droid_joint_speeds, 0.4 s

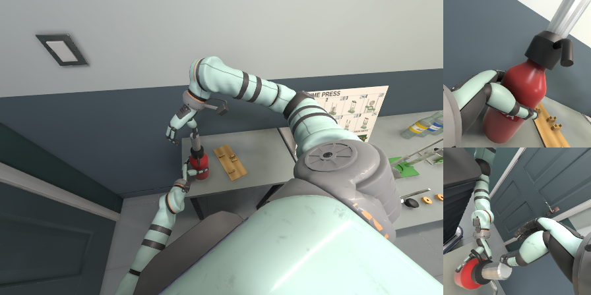R joints 48 58 -32 120 120 -91 5, 381 -137 302, 0 0 -100, 11 99 0, 44, tips 16 10 105, 17 67 105, 3 67 105. L joints 14 -2 -46 78 -151 10 -129, 385 -178 92, -1 -96 -27, -100 1 -2, 73, tips 19 -3 106, 21 -89 102, 8 -88 106. Torso joints 328. Base. Head -36 52. Camera 75 -45 669, 46 -37 -81, -59 -81 3

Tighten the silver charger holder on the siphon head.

[-0.02, 0.07, 0.05, -0.28, 0.47, -0.28, -0.60, 0.48, -0.006, -0.002, 0.000, 0.000, 0.000, 0.000, 0.000, 0.000, 0.000, 0.00, 0.00, 0.00, 0.00, 0.01, 0.00, 0.00, 0.29, 0.000, 0.000, 0.000, 0.000, 0.000, 0.000, 0.000, 0.000, 0.000, 0.000, 0.000, 0.000, 0.000, 0.00, 0.00]
